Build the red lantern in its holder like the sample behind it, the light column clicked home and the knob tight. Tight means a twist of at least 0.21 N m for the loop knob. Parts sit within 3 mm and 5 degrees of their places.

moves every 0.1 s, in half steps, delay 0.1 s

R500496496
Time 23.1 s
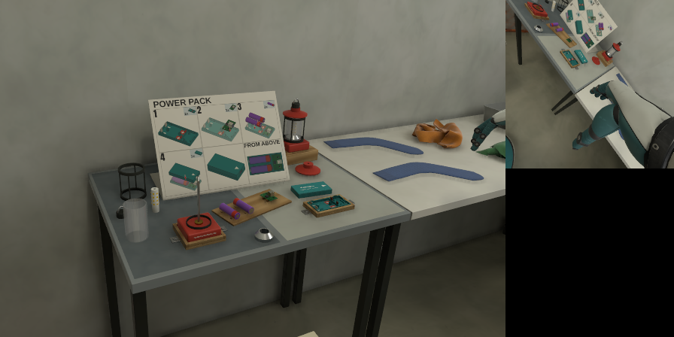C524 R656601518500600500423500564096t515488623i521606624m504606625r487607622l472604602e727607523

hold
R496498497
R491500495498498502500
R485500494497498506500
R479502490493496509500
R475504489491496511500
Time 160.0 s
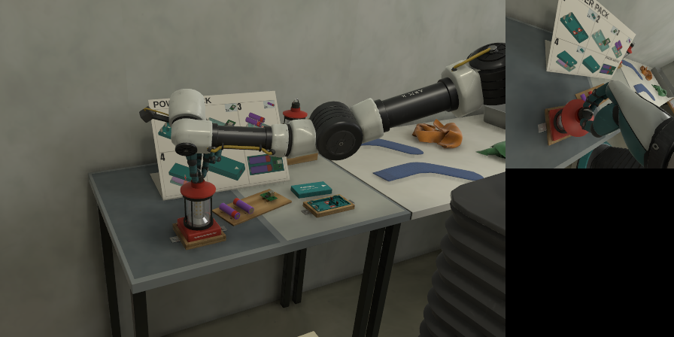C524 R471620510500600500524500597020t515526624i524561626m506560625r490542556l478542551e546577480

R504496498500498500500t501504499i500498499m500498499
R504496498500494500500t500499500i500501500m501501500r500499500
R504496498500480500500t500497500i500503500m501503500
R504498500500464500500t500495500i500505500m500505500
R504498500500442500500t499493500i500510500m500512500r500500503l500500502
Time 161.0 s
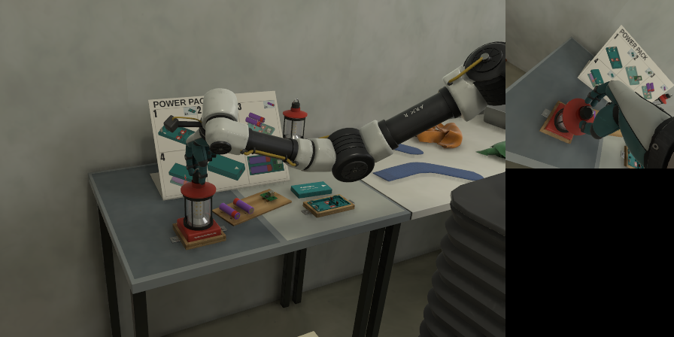C524 R471620510501600500449500586038t515521624i524574626m506575625r490540562l479539556e558597495

R502494500500390502500r500500502l500500502
R502494500498390500500
R502494498498390500500r500500501l500500501
R502494498498390500500
R502496500496396500500
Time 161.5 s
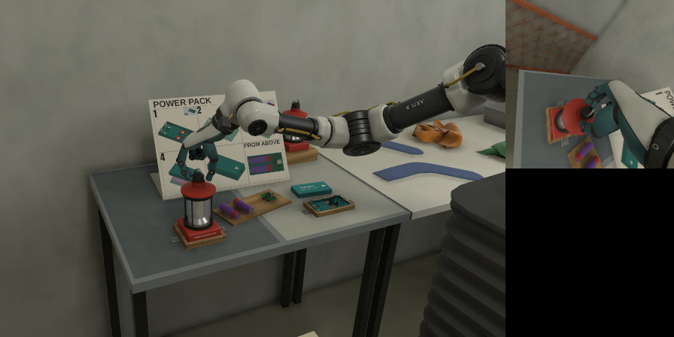C524 R471620510501600501401501511036t515521624i524572626m506572625r490540566l478539559e570594524

R500494502496406500500
R500494502496414500500
R500494500498416500500
R500494502498416500500
R500496500500418500500
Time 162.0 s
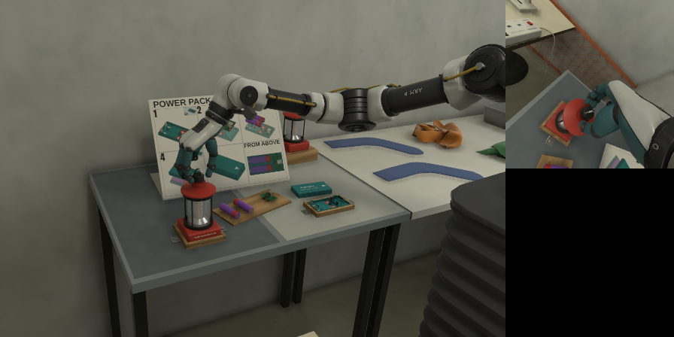C524 R471620510501600501421501439036t515521624i524572626m506572625r490540566l479539560e569582534

R500496500500420500500
R503496496500428500500
R505494495498448500500
R505494495500468500500
R506494499
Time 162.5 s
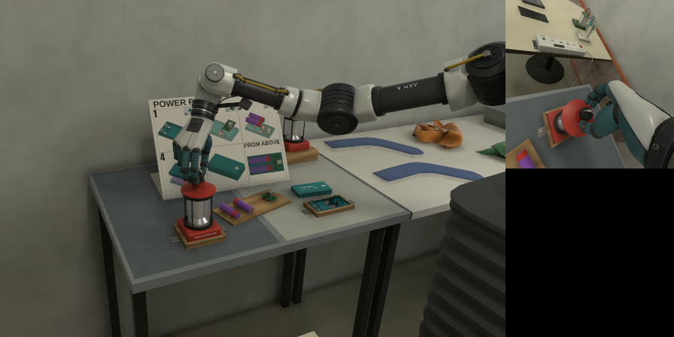C524 R471620510500600499465500406036t515521624i524572626m506572625r490540566l479539560e554577517

hold
hold
hold
Rt500503500i500496500m500497500
Rt500505500i500495500m500495500
Ri500494500
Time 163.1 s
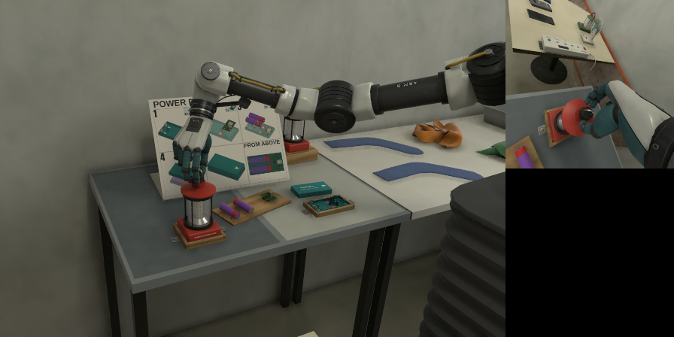C524 R471620510501600500469500405035t515522624i524571626m506571625r490540566l479539560e552575515

Rt500504500i500494500m500495500
Rt500499500i500494500m500495500
Ri500494500
Ri500496500m500495500
Ri500500499m500495500
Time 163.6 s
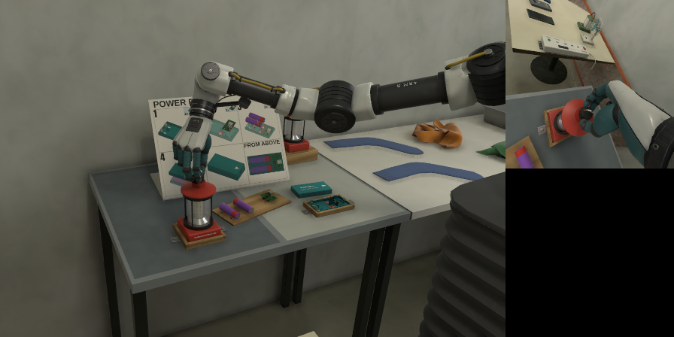C524 R471620510501600500469500405024t515524624i524563626m506564625r490540566l479539560e552575515

Rt500501500i500498499m500499500
Rt500506499i499496499m500499499l500500499
Rt501510498i499493499m500498498r500500497l501500497
Rt500508499i499494499
Rt501508498m500497498r500500497
R506496499500514502500i499494498r500500497l501501497
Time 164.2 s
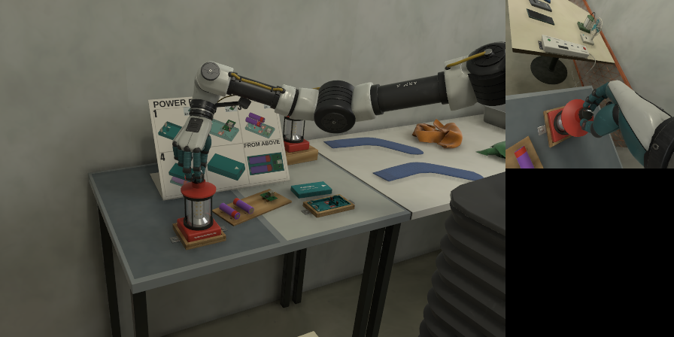C524 R471620510501600500469500405021t515525624i524561626m506562625r490540564l479539557e552575515

R506496499500532502500m500496499
R506496501500554500500t501508498r500500497
R506496501500572500500t502510498r500500497l500500498
R504496500500582500500t502511498i499494498m499495498l500500498
R506496497500586502500i498493498r500501497l500500498
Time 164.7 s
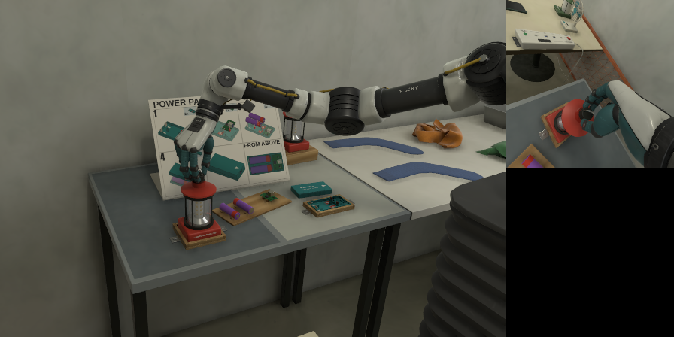C524 R471620511501600501441501420021t514526624i524561626m507562625r490540560l479540554e562581526

R503496496498588502500t503511498l500501498
R503496496498590502500
R502496498498592502500
R502496498500596500500r499501499l500501499
R502498498502602500500
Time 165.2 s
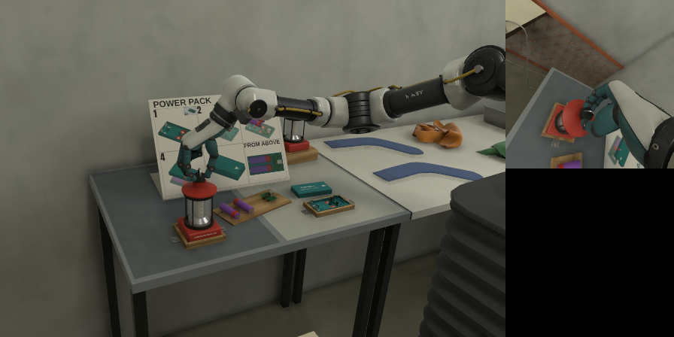C524 R471620510500600500402500479021t514526624i524561626m506562625r490541557l479541551e572585535

R502496498502608500500
R502496498502610500500r500502499
R504496498502612500500
R504496498502612500500
R504496498502612498500
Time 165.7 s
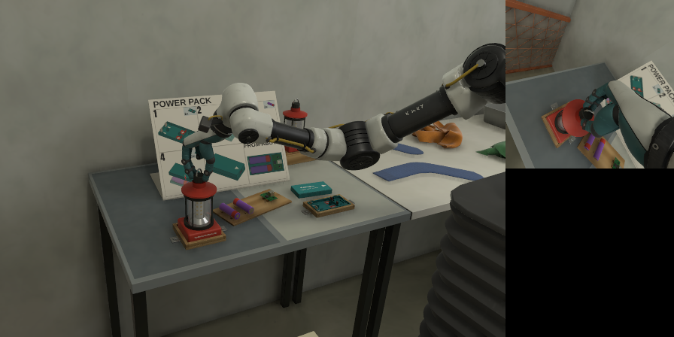C524 R471620511500600499421500561021t514526624i524561626m506562625r490543556l478541551e566599511

R503496496502610498500
R503496496502602498500
R503496496502592498500
R505496495502576498500
R505496493502556500500
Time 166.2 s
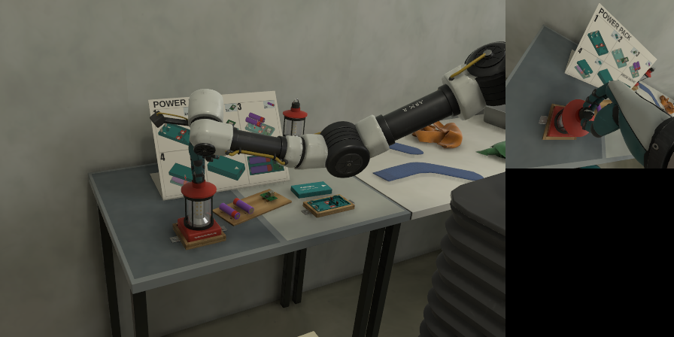C524 R471620511500600500496500600020t514526624i524561626m506562625r490543556l478541551e552588486

R505496495500538500500
hold
hold
hold
R505496495500498498500t503509498i499494498m500496498
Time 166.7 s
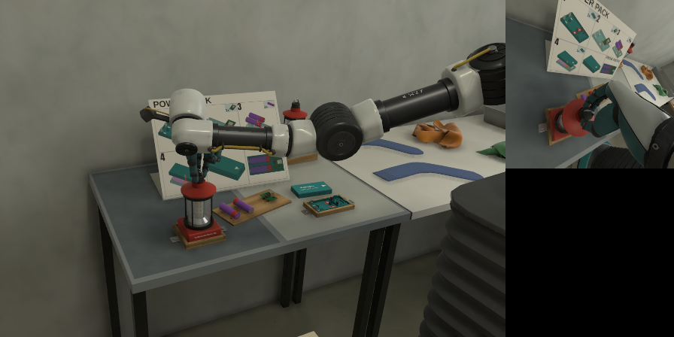C524 R471620511500600500524500597020t514526624i524561626m506562625r490543556l478541551e546578480

R503496496500492500500t501504499i500497499m500498499
R504496498500478500500t500499500i500501500m500501500
R504498500500462500500t500497500i500503500m500503500
R504498500500440500500t500495500i499504500m500505500
R504496498500424500500t500493500i500510499m500509500r500498504l500499503
